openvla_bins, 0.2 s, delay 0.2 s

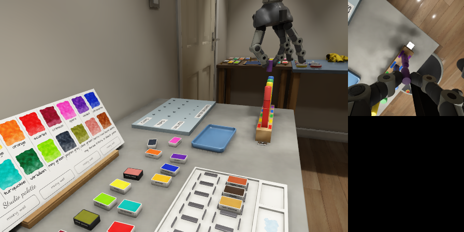R 322 -187 789, 10 93 35, 98 -16 14, 9, tips 0 -17 175, 30 94 176, 0 15 177, -30 96 176. Base. Camera 302, -4 -94 -34

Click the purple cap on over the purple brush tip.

128 128 128 128 128 128 0 128 128 128 128 128 128 128 128 128 128 128 128 128 128 128
